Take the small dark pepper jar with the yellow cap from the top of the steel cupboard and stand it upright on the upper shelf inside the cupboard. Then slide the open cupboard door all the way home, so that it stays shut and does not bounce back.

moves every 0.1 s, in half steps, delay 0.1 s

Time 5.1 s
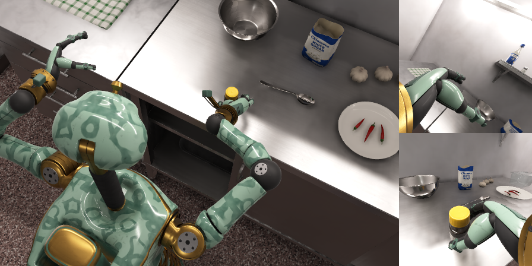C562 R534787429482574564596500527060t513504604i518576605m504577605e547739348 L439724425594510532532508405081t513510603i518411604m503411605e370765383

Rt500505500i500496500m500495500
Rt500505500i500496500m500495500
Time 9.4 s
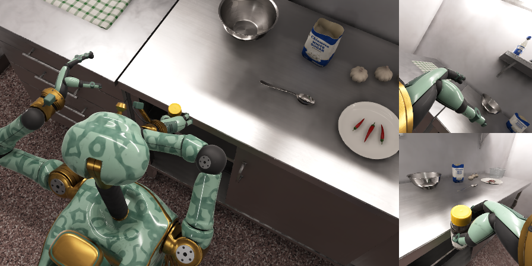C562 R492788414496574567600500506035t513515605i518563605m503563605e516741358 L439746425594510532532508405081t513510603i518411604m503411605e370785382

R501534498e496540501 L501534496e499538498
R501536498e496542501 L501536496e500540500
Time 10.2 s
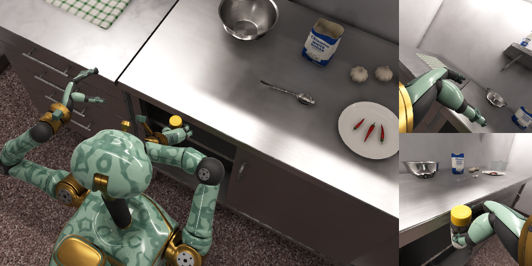C562 R492806414496574567600500506035t513515605i518563605m503563605e516759358 L439764425594510532532508405081t513510603i518411604m503411605e370803383

R501536498e497540503 L501536496e500538500
R501534498e496538501 L501534496e500538500
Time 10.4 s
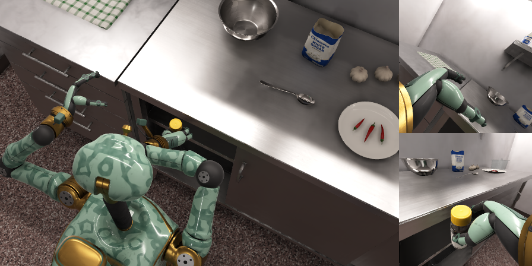C562 R492810414496574567600500506035t513515605i518563605m503563605e516764358 L439768425594510532532508405081t513510603i518411604m503411605e370807382

R501536496e496540501 L501536496e500538500
R501542496e497544503 L501540498e499542498
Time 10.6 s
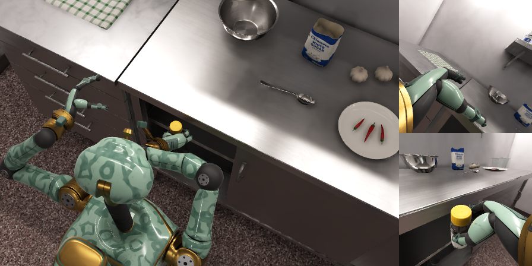C562 R492814414496574567600500506035t513515605i518563605m503563605e516768358 L439772425594510532532508405081t513510603i518411604m503411605e370811383

R501540498e497544503 L501540498e499542498
R501538498e497542503 L501538498e500542500
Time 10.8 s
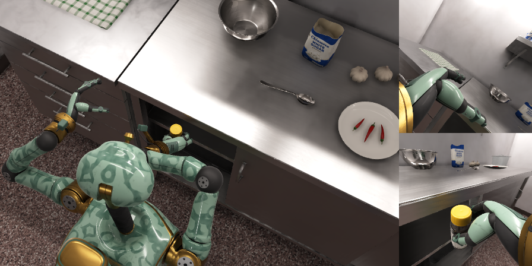C562 R492819414496574567600500506035t513515605i518563605m503563605e516772358 L439777425594510532532508405081t513510603i518411604m503411605e370816383

R501536498e496540501 L501538498e500540500
R499540498e497542503 L501540496e499542498
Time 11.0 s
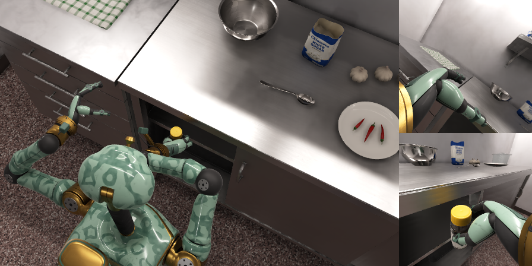C562 R492823414496574567600500506035t513515605i518563605m503563605e516777358 L439781425594510532532508405081t513510603i518411604m503411605e370820383

R499540496e497542503 L501540496e499542498
R501536496e498540501 L501538498e500540500
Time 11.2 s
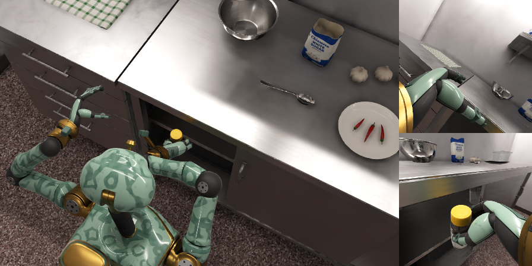C562 R492828414496574567600500506035t513515605i518563605m503563605e516781358 L439786425594510532532508405081t513510603i518411604m503411605e370825383

R501538498t502528492e498542501 L501538498e500542500
R501542498e497544503 L501540498e499544498
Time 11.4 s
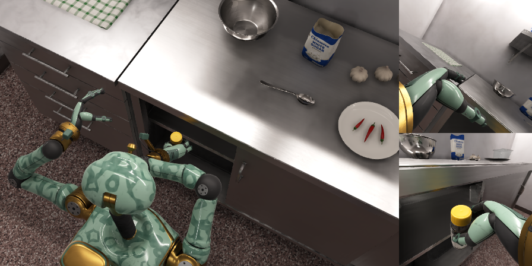C562 R492832414496574567600500506035t513515605i518563605m503563605e516786358 L439790425594510532532508405081t513510603i518411604m503411605e370829383

R501542498e497542503 L501542498e499544498
R501538498e498540501 L501538496e500540500
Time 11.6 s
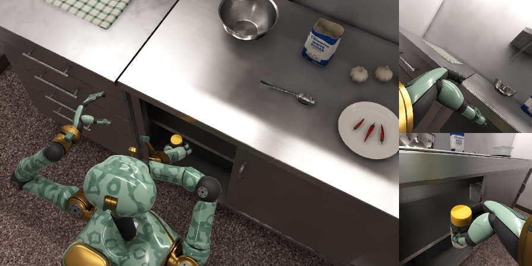C562 R492837414496574567600500506035t513515605i518563605m503563605e516791358 L439795425594510532532508405081t513510603i518411604m503411605e370834383

R501538498e499542502 L499538496e499542498
R501538496e499542502 L501540498e499542498
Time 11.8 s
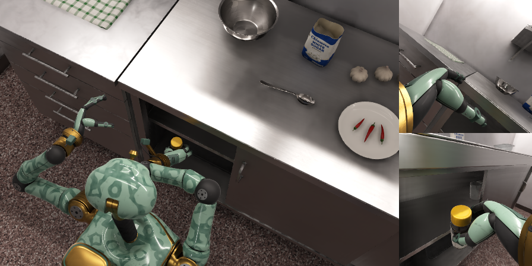C562 R492841414496574567600500506035t513515605i518563605m503563605e516795358 L439799425594510532532508405081t513510603i518411604m503411605e370838383

R499538496e496540501 L501538498e500540500
R499538498e496542501 L501538498e500540500
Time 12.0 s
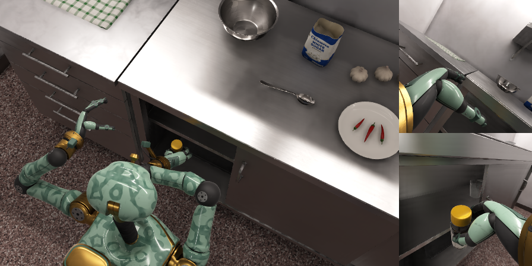C562 R492846414496574567600500506035t513515605i518563605m503563605e516800358 L439804425594510532532508405081t513510603i518411604m503411605e370843382

R501540498e499544502 L501540498e499544498
R501542498e499542502 L501540498e499544498
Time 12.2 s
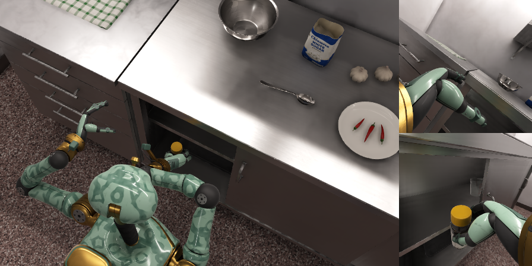C562 R492850414496574567600500506035t513515605i518563605m503563605e516804358 L439808425594510532532508405081t513510603i518411604m503411605e370847383

R501540498e497540503 L501538496e499542498
R501534498e498538501 L501536496e500540500
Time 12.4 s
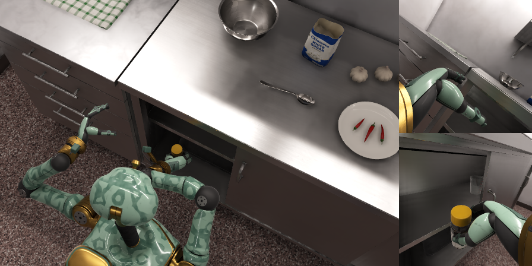C562 R492855414496574567600500506035t513515605i518563605m503563605e516809358 L439813425594510532532508405081t513510603i518411604m503411605e370852383

R501534498e498540501 L499536498e500538500
R501534498e498540501 L499534498e501536502
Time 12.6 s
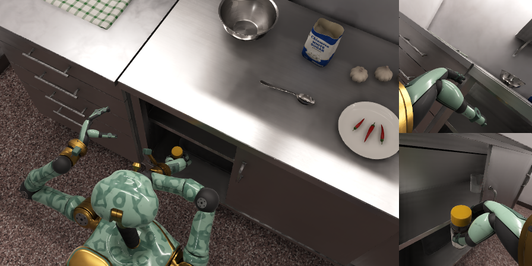C562 R492859414496574567600500506035t513515605i518563605m503563605e516813358 L439817425594510532532508405081t513510603i518411604m503411605e370856383

R499528498e498538499 L501528498e501532504
R499522498e498530499 L501522498e501526504
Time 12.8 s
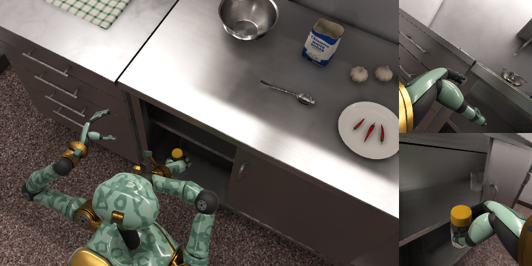C562 R492863414496574567600500506035t513515605i518563605m503563605e516817358 L439821425594510532532508405081t513510603i518411604m503411605e370860383

R501516498e498520501 L501516498e500520500
R501510498e499510502 L501508496e499512498
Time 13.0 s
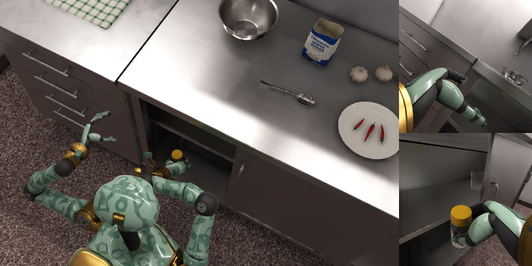C562 R492865414496574567600500506035t513515605i518563605m503563605e516821357 L439823425594510532532508405081t513510603i518411604m503411605e370863384

hold
hold
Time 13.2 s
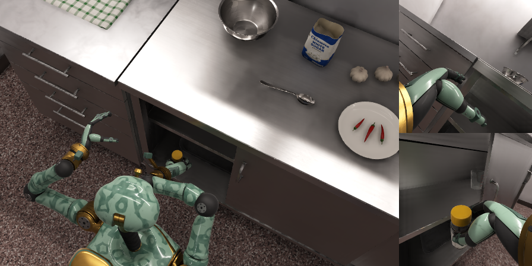C562 R492866414496574567600500506035t513515605i518563605m503563605e516822357 L439824425594510532532508405081t513510603i518411604m503411605e370864384

R504500501
R517502514500498500500
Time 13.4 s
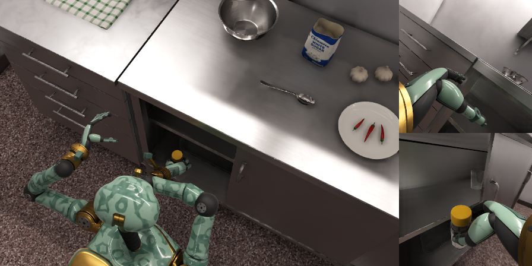C562 R492866414496574567600500506035t513515605i518563605m503563605e516822357 L439824425594510532532508405081t513510603i518411604m503411605e370864384

R533504532500496500500
R550506550500494500500
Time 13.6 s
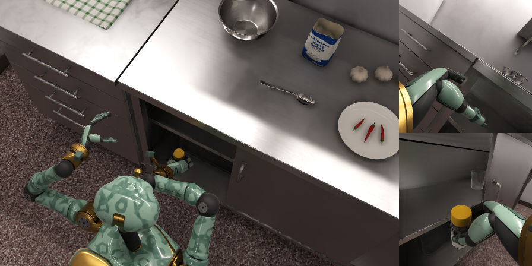C562 R494866417495574567600500507035t513515605i518563605m503563605e517822357 L439824425594510532532508405081t513510603i518411604m503411605e370864384

R563506564500492500500
R570506571502492499500
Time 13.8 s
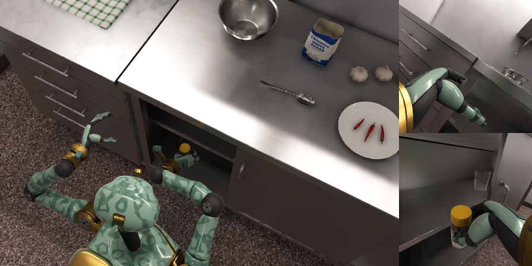C562 R502867425493575566599501510035t513515605i518563605m503563605e522825358 L439824425594510532532508405081t513510603i518411604m503411605e370864384

R572506572502492499500
R572506572502490499500 L499500498
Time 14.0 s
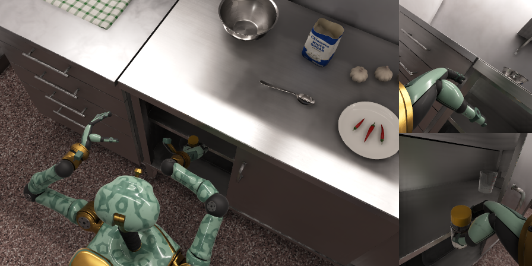C562 R508868432491574566599501512035t513515605i518563605m503563605e524827358 L439824425594510532532508405081t513510603i518411604m503411605e370864383

R572506572502490499500
R566512566502492499500
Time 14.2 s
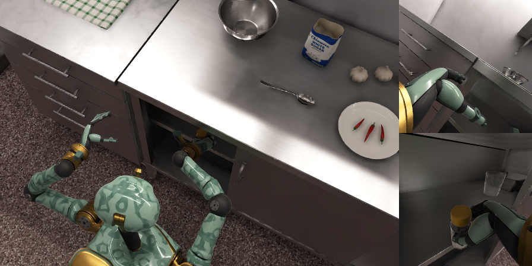C562 R518869442488574566599501517035t513515605i518563605m503563605e527832361 L439824425594510532532508405081t513510603i518411604m503411605e370864383

R557518556502494499500
R539522538502496499500
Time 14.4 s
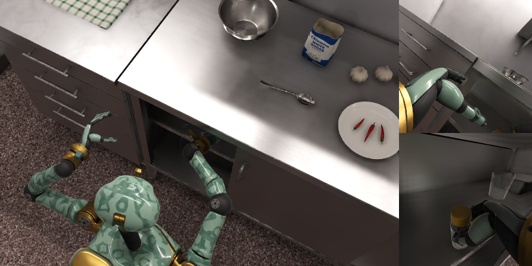C562 R523871447487574565598501519035t513515605i518563605m503563605e527834362 L439824425594510532532508405081t513510603i518411604m503411605e370864383

R519524521
R507522510
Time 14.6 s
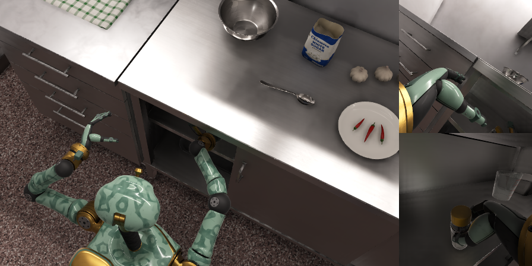C562 R526873451486574565598500520035t513515605i518563605m503563605e526838364 L439824425594510532532508405081t513510603i518411604m503411605e370864383

R503518503
R502510499
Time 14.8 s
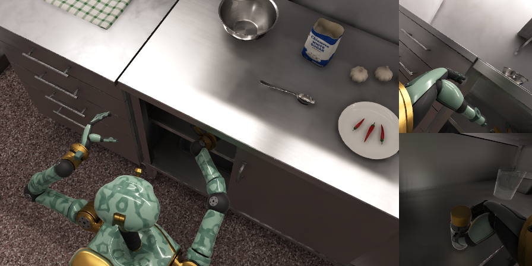C562 R527876453486574566598500520035t513515605i518563605m503563605e526841365 L438824425594510532532508405081t513510603i518411604m503411605e370865383

hold
hold
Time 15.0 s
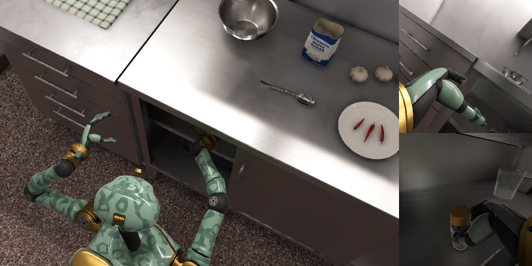C562 R527876453486574566598500520035t513515605i518563605m503563605e526841365 L438824425594510532532508405081t513510603i518411604m503411605e370865383

hold
Rt501515497i499491498m501495499
Rt499500500i500500501m500499500
Rt500499500i500502500m500501500
Rt500498500i500503500m499503500
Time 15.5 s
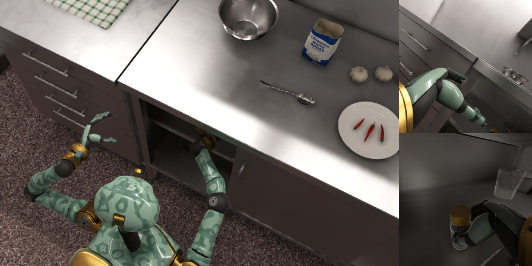C562 R527876453486574566598500520038t513513605i518564606m504564605e526841365 L438824425594510532532508405081t513510603i518411604m503411605e370864383

Rt500497500i500504500m500504500
Rt500492500i500507500m500508500
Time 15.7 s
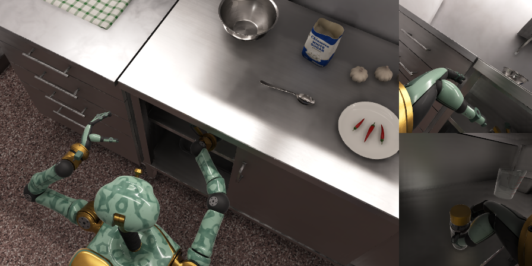C562 R527877453486574566598500520041t513512605i518566606m503565605e526841365 L439824425594510532532508405081t513510603i518411604m503411605e370864383

Rt500490500i500508500m500509500
Rt500493500
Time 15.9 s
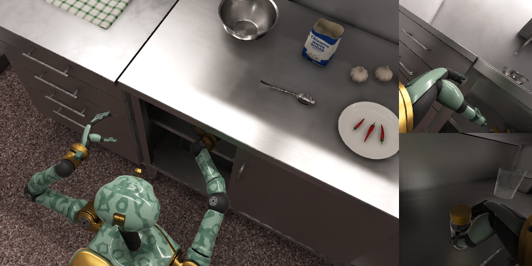C562 R527877453486574566598500520049t513508605i518570606m503570605e526841365 L439824425594510532532508405081t513510603i518411604m503411605e370864383

Rm500503500
Rt499500500
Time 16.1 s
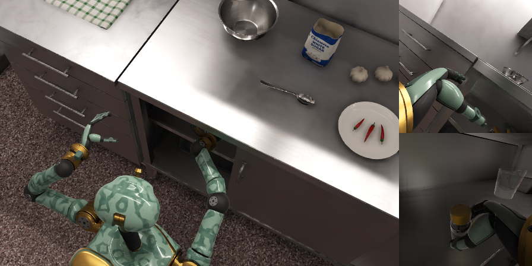C562 R527877453486574566598500520058t513504605i518574606m503574605e526841365 L439824425594510532532508405081t513510603i518411604m503411605e370865383

R502496487
R506492465
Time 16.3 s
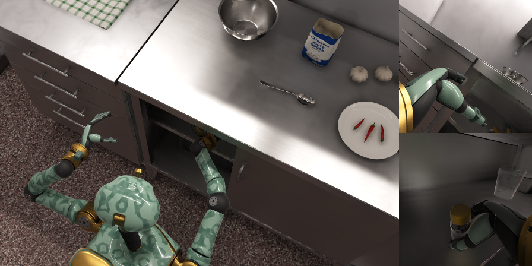C562 R527877452486574566598500520058t513503605i518574606m503574605e526841365 L439824425594510532532508405081t513510603i518411604m503411605e370865383

R507484439500502500500
R500474418500504500500
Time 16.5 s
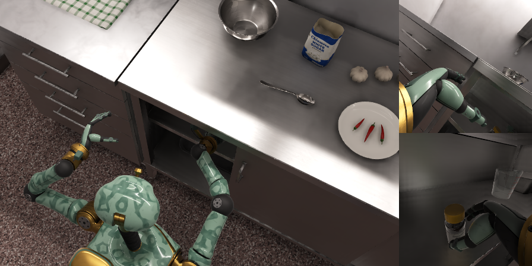C562 R528875448486574566598500520058t512504605i518574606m503574605e529839363 L438824425594510532532508405081t513510603i518411604m503411605e370865383

R485468408500508500500e532460455
R466468410500516500500
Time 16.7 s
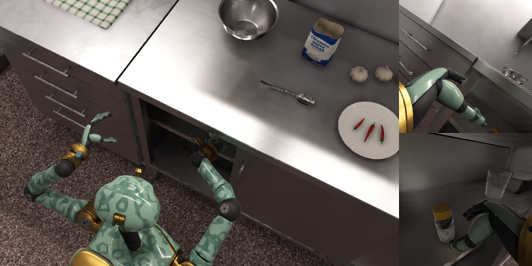C562 R527872438488574566598500518058t512504605i518575606m503574605e534834357 L439824425594510532532508405081t513510603i518411604m503411605e370865383

R460468410502522499500
R463472407502524499500
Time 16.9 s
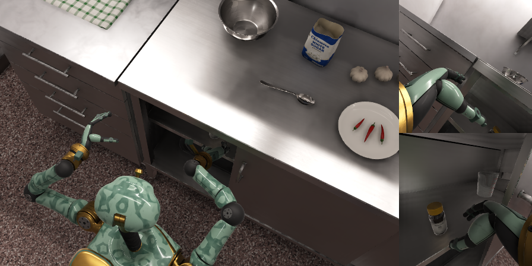C562 R523869428493573568599500511058t512504605i518575606m503574605e536829353 L439824425594510532532508405081t513510603i518411604m503411605e370865383

R482480405501526502500
R508490403501528502500
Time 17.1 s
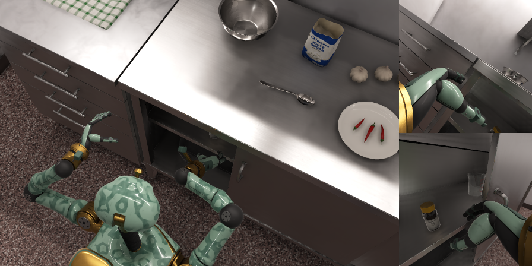C562 R520865415501572569600500499058t512504605i518575606m503574605e534823348 L438824425594510532532508405081t513510603i518411604m503411605e370865383

R532500405500530500500
R551506412500530500500
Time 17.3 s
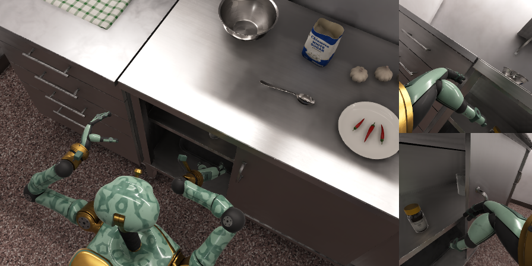C562 R522865407506572569600500491058t512504605i518575606m503574605e535822346 L438824425594510532532508405081t513510603i518411604m503411605e370865383

R557510418500528500500e521488452
R555512421500526500500e512482448
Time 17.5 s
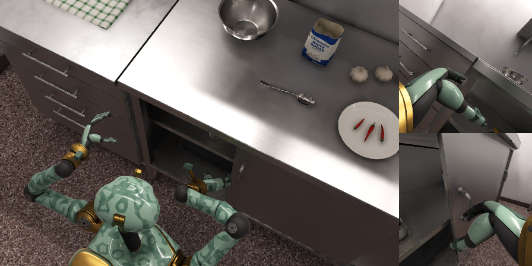C562 R528866398514571569598500480058t512504605i518575606m503574605e538821341 L439824425594510532532508405081t513510603i518411604m503411605e370865383

R547510434500524500500e508484456
R534508452498518501500
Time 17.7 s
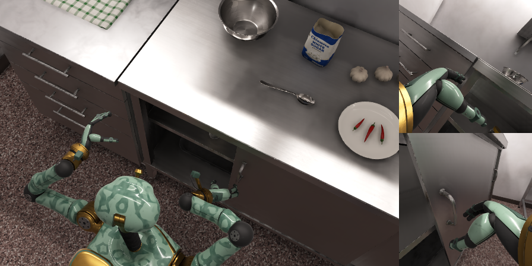C562 R536867388521571567595500469058t512504605i518575606m503574605e540818332 L439824425594510532532508405081t513510603i518411604m503411605e370865383

R520504471498510501500
R509502487
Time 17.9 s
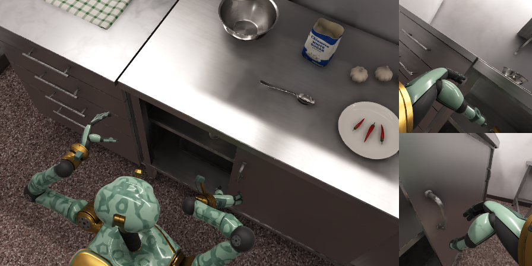C562 R538868385523571566594500466058t512504605i518575606m503574605e541818331 L439824425594510532532508405081t513510603i518411604m503411605e370865383

hold
hold
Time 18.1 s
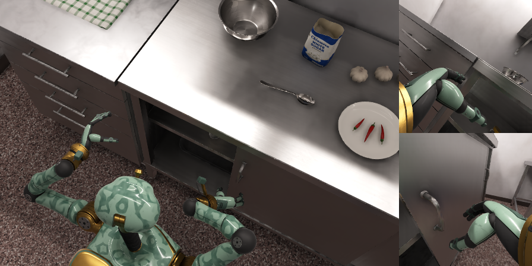C562 R538868384524572566594500465058t512504605i518575606m503574605e542818330 L439824425594510532532508405081t513510603i518411604m503411605e370865383

R512504517501498498500t500503500i500497500m500496500
R523506535501496498500t500509500i500491500m500495500
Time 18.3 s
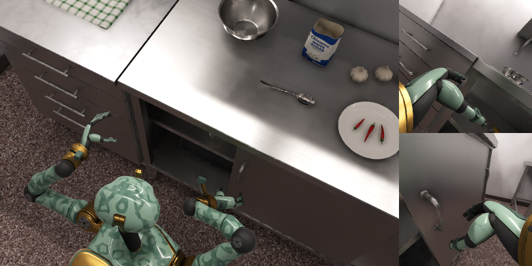C562 R539868385524571566594500466058t512504605i518574606m503574605e542818330 L438824425594510532532508405081t513510603i518411604m503411605e370865383

R531508547502494499500i500496500m500495500
R532510551504492499500t500503500i500496500m500495500
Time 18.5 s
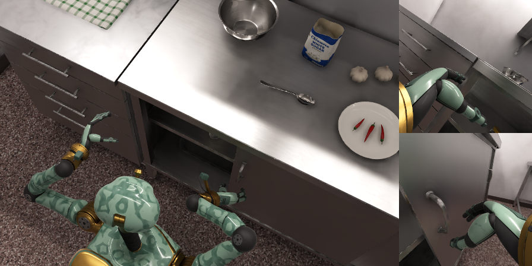C562 R542869390523571566594499467049t512509605i518569606m503571605e542819331 L439824425594510532532508405081t513510603i518411604m503411605e370865383

R523508543504492499500t500503500i500497500m500496500
R512504534t501505499i500495499
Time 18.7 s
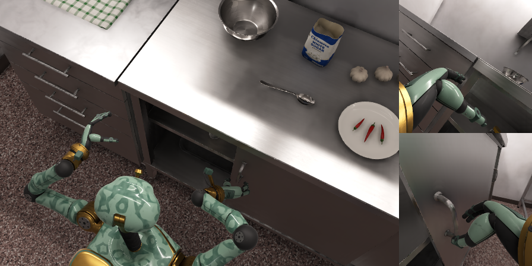C562 R545870396522570568595499470045t512511605i518568606m503568605e544821333 L439824425594510532532508405081t513510603i518411604m503411605e370865383

R495502525502498499500t500502500i500498500m500498500
R478500517502498499500t500507499i500495499m500496499
